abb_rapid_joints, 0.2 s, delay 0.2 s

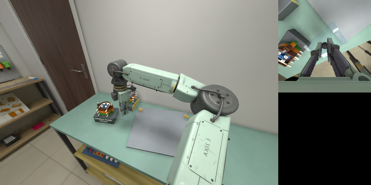R joints 22 113 -73 107 -63 98 122, 571 263 951, 0 -1 -100, -53 -85 1, 14. Torso joints 561. Base. Camera 239 33 1314, 79 32 -52, 37 -93 0
MoveAbsJ [21.8,113.4,-73.5,106.7,-62.5,98.2,122.1], vmax, fine, tool0;
g_MoveTo 13.6;
Set_torso [561.3];
Set_base [0.0,0.0,0.0];

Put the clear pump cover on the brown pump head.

MoveAbsJ [5.9,116.9,-78.4,88.3,-63.1,101.1,117.5], vmax, fine, tool0;
g_MoveTo 8.4;
Set_base [0.1,0.0,0.0];
